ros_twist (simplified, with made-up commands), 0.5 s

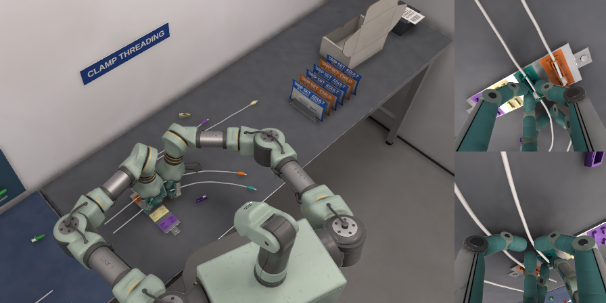R 551 67 9, -9 29 -95, -68 68 27, 13, tips 0 -14 133, 12 7 133, -13 8 133. L 525 126 25, -1 2 -100, 95 30 0, 9, tips 0 16 147, 8 -7 146, -8 -7 145. Base. Camera -276 265 1368, 53 -27 -81, -44 -90 2

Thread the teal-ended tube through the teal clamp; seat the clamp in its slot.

right_twist: {linear: {x: 0.000, y: 0.000, z: 0.000}, angular: {x: 0.00, y: 0.00, z: 0.00}}
right_gripper: {position: 0.013}
right_thumb: {thumb_x: 0.000, thumb_y: 0.000, thumb_z: 0.000}
right_index: {index_x: 0.000, index_y: 0.000, index_z: 0.000}
right_middle: {middle_x: 0.000, middle_y: 0.000, middle_z: 0.000}
left_twist: {linear: {x: 0.001, y: 0.000, z: 0.000}, angular: {x: 0.00, y: 0.00, z: 0.00}}
left_gripper: {position: 0.021}
left_thumb: {thumb_x: 0.000, thumb_y: 0.009, thumb_z: 0.000}
left_index: {index_x: 0.011, index_y: -0.005, index_z: -0.001}
left_middle: {middle_x: -0.011, middle_y: -0.007, middle_z: 0.001}
cmd_vel: {linear: {x: 0.000, y: 0.000}, angular: {z: 0.000}}
